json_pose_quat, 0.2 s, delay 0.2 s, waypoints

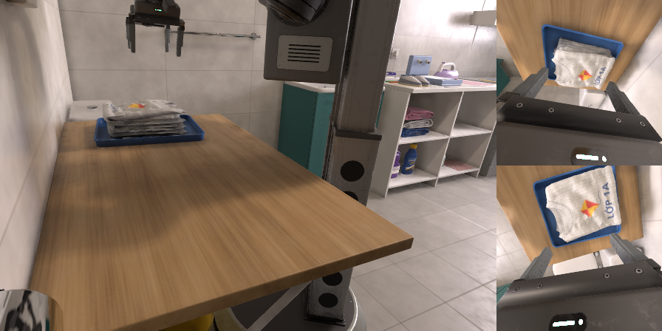R 562 -151 273, -8 25 -96, 87 49 6, 110. L 448 46 274, 17 -20 -96, 87 49 5, 110. Base. Camera 53 934 318, 13 -92 -37, -99 -15 5
{"right": {"position": [0.562, -0.151, 0.273], "rotation": [0.099, -0.499, -0.856, -0.090], "gripper": 0.110}, "left": {"position": [0.448, 0.046, 0.274], "rotation": [0.126, 0.503, 0.854, -0.043], "gripper": 0.110}, "base": [0.000, 0.000, 0.000]}

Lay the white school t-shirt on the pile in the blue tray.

{"done": true}
